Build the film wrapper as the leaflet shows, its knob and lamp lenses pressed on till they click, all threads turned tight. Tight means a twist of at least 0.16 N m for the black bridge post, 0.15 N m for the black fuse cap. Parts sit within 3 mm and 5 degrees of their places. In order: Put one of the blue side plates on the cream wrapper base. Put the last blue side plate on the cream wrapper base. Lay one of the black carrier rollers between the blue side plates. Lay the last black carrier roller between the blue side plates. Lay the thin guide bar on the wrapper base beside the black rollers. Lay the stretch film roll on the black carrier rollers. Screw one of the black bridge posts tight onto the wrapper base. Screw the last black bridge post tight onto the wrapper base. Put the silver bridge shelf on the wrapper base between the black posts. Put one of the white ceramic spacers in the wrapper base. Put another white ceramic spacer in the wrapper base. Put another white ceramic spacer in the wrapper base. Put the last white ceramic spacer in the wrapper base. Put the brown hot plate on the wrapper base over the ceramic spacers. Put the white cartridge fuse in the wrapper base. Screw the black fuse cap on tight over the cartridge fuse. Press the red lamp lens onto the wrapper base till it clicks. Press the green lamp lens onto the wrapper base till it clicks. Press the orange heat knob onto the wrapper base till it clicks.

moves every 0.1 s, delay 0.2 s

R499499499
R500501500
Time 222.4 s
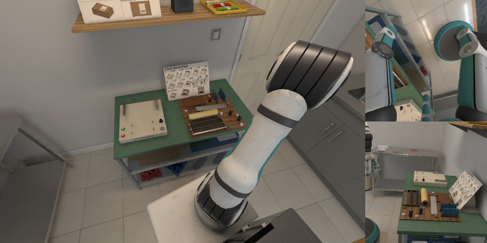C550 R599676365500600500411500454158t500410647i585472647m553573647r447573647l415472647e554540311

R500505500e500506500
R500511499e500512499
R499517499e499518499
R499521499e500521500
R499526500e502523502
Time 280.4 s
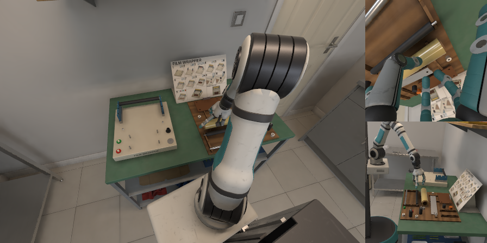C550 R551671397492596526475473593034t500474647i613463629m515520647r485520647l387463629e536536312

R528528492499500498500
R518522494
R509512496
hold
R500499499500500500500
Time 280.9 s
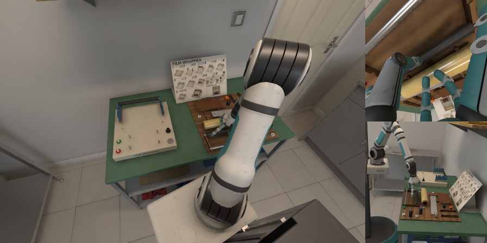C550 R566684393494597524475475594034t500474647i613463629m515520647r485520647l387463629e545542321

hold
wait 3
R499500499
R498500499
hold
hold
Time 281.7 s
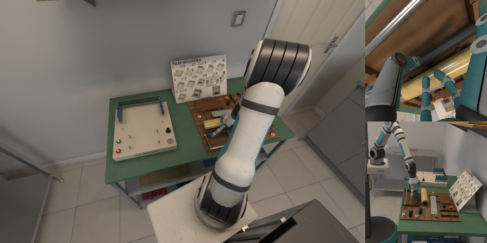C550 R566685393494597524475476594034t500474647i613463629m515520647r485520647l387463629e546543322

hold
R500506501
R500514502
R499518503
R499517503
R499516503
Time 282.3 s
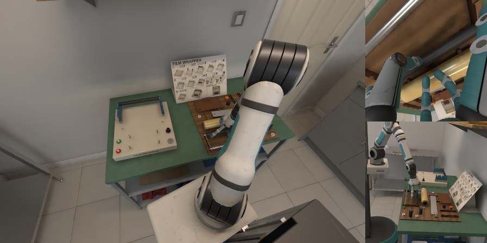C550 R566688393494597524474476594034t500474647i613463629m515520647r485520647l387463629e547544324

R499514503
R499508501
hold
Rm501501500r500501500
Rt500502500m499499500r501499500
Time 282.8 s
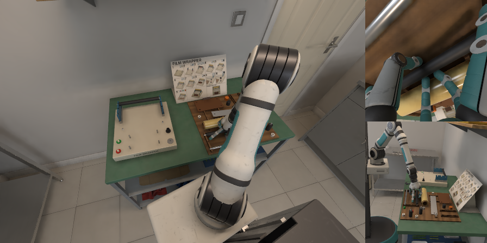C550 R566696395493597523475476594034t500474647i613463629m514520647r485519646l387463629e548549330

Rt500505500m497496500r503497500
hold
Rt500505500m497496500r503496500
Rt500505500m500500499r503496500
Rt500501499m499498499r501499499
Rt500507496i498501502m495493496r504494496l502501502
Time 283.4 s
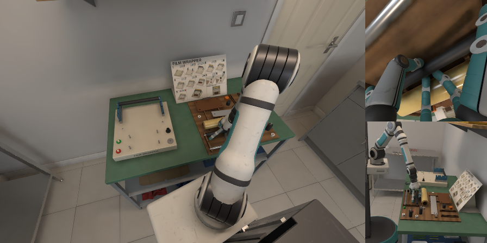C550 R566696395494597524475476594026t500479647i613463629m512517647r487517647l387463629e548549330

Rt500514491i495502505m491487492r508489492l506502505
Rt500519489i494502505m489485491r510486491
Ri494502505m491486491l506502505
Rt500517490i494502505r508487492l506502505
Ri494502505l506502505
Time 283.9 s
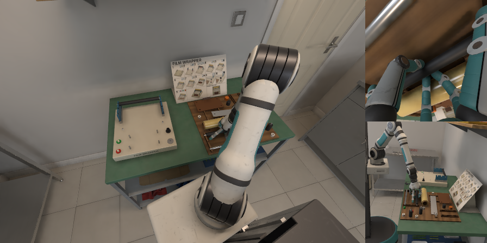C550 R566696395494597524475476594022t500481646i609465633m511516646r489516646l392465633e548549330

Ri494502504l506502504
Ri494502504r507487492l506502504
Ri494502504l506502504
Ri493502504l507502504
R500498499
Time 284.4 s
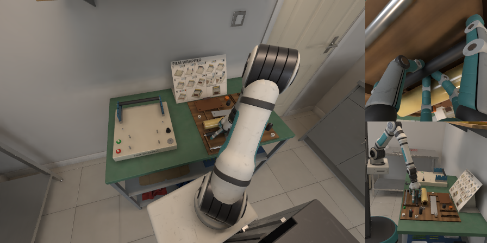C550 R566696395494597524475476594021t500481646i600468640m510515646r490516646l401468640e548549330

hold
Ri497501501m493486492l503501502
hold
Ri497501501l503501501
R500491499r506487493l501500500
R500478499
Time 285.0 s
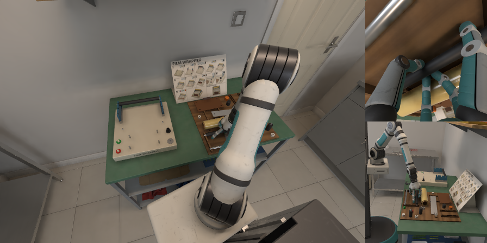C550 R566696395494597524475476594021t500481646i591470644m510515646r490515646l408470644e548549330

R500466499r506486492l501500500
R500458498
R499452499501500500500
R497447500
R487451502502500500500
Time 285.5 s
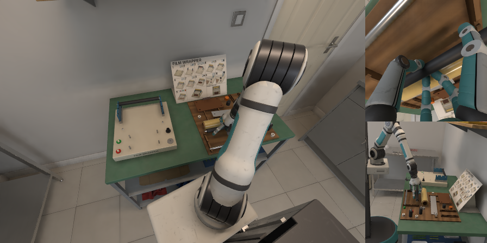C550 R566683395494597524475475594021t500481646i590471645m510515646r489515646l411471645e545543322

R471462506502501501500m494485492
R457476510502501501500
R449489512
R447497513501500501500
R446499513502500501500
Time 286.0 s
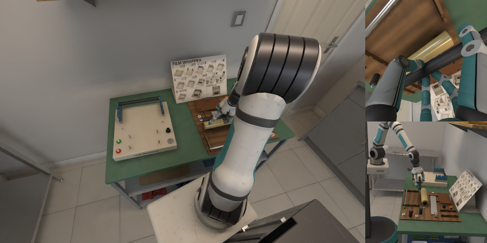C550 R555662398493596527476472593021t500481646i590471645m510515646r489515646l411471645e536535308

R447499513
R446499512502500501500
R446499513502500501500
R447499512502500501500
R447498512502500501500
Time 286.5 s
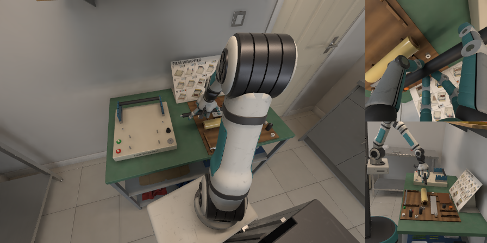C550 R526662405493595529476470592021t500481646i590471645m510515646r489515646l411471645e528535310

R447498512502500501500
R447498512502500501500t500518489m495485492r505486492
R447499512502500501500
R447498512502500501500
R447499512502500501500
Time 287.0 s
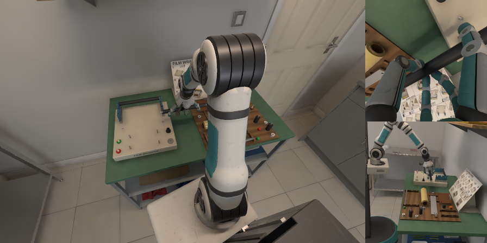C550 R497662412493594532477467592021t500481646i590471645m510515646r489515646l411471645e519537315

R447498513502500501500
R448498512502500501500
R448498512
R448499512502500501500
R447499513502500501500
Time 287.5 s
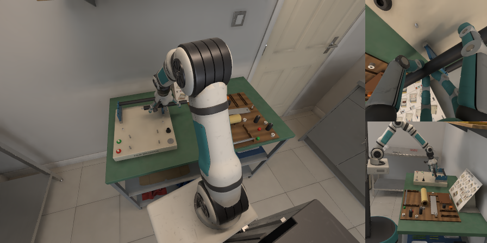C550 R468662419492593535478464591021t500481646i590471645m511515646r489515646l411471645e508543322

R447498513502500501500
R448499512502500501500
R450501511502500501500m496484492
R461507509502500501500
R477516506
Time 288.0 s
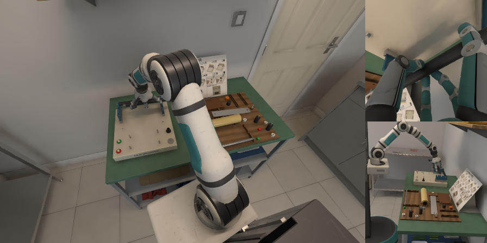C550 R440662426492592538478461590021t500481646i590471645m511515646r489515646l411471645e494553329

R491517502501500501500
hold
hold
hold
hold
